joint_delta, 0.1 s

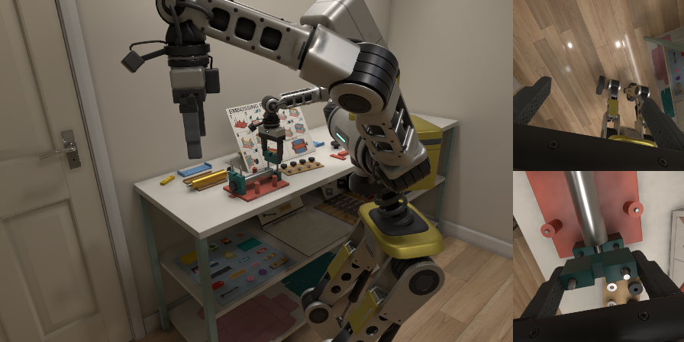R joints 74 112 -80 122 -87 83 -25, 245 -477 113, 0 0 -100, 57 -82 0, 79. L joints -33 146 50 59 130 -111 16, 458 316 442, 0 0 -100, 0 -100 0, 110. Torso joints 372. Base. Camera 398 914 622, -6 -92 -38, -100 8 -5

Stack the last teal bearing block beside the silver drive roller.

R499496463499479466503488 L500502500496500498499500 T499 B500500500
